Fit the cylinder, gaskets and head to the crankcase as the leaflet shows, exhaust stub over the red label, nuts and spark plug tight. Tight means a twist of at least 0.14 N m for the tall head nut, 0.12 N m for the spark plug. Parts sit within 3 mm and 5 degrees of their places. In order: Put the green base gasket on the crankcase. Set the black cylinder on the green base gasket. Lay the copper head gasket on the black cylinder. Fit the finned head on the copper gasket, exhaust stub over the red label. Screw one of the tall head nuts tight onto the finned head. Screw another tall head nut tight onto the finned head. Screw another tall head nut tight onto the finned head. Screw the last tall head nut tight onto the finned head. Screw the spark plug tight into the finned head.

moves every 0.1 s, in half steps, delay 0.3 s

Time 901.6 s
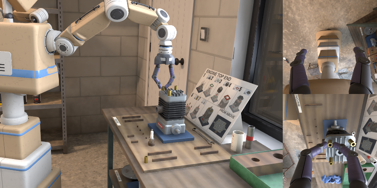C516 R529574554500600500598500522012t500486646i500515647e474491542 L369580641500600500598500481126t500575646i500426647e316502648

R455482395500424500500
R456514389499422502500
R462542387497420501500
R468556393498422499500
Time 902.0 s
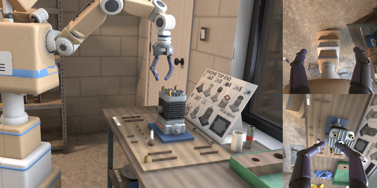C516 R526563546501600500588499547026t500478646i500521646e467483541 L369580641500600500598500481126t500575646i500426647e316502648

R470566397500422500500e495520468
R473570400500422500500e506526473
R477574401498420499500e514536471
R481576405496422498500
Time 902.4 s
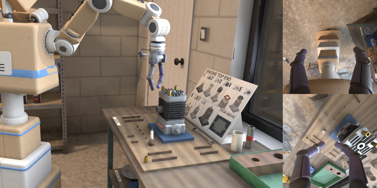C516 R518570524501600500550499586027t500478646i500521646e460483531 L369580641500600500598500481126t500575646i500426647e316502648

R482580404496422498500
R483582406498422499500
R485582407498426499500
R486576414498436499500
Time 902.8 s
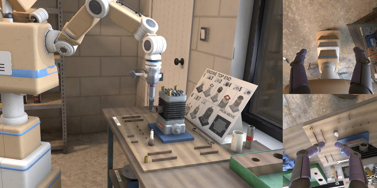C516 R513586504500600501497499600027t500478646i500521646e462490524 L369580641500600500598500481126t500575646i500426647e316502648

R489566430498458499500
R493552450
R496530475
R498508492
